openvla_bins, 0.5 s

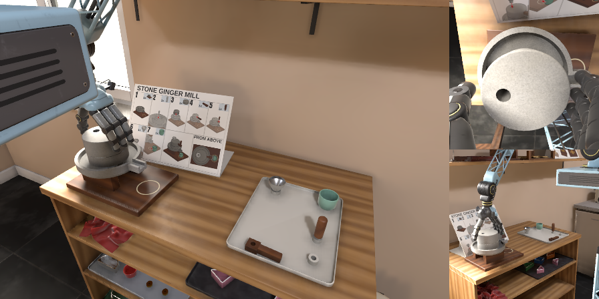R -400 -47 865, 2 83 56, 90 23 -38, 152, tips 0 -90 176, 30 87 178, 0 86 178, -30 86 179. Camera 596, 2 -86 -51

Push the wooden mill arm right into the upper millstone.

161 97 87 127 102 113 197 128 138 129 128 114 128 128 114 128 128 114 129
